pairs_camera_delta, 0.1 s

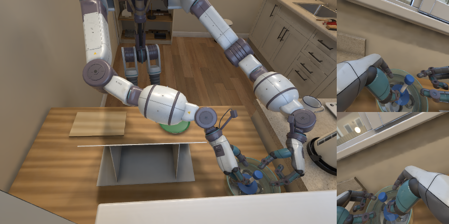R 287 223 636, 73 56 38, -23 73 -65, 27, tips 21 25 153, 22 92 155, 9 54 93. L 392 244 666, -74 59 34, -30 -73 61, 28, tips 22 -24 153, 22 -91 155, 9 -54 93. Base. Camera 761, 6 -65 -76

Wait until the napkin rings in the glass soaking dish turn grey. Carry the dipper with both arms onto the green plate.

R: position x=+7 y=+6 z=+6 grip=-6 thumb thumb_x=+0 thumb_y=+5 thumb_z=+0 index index_x=+0 index_y=-5 index_z=+0 middle middle_x=+0 middle_y=+0 middle_z=+0 | L: position x=-10 y=+4 z=+3 grip=-7 thumb thumb_x=+0 thumb_y=-5 thumb_z=+0 index index_x=+1 index_y=+6 index_z=+0 middle middle_x=+0 middle_y=+0 middle_z=+0 | base forward=+0 left=+0 turn_left=+0.0
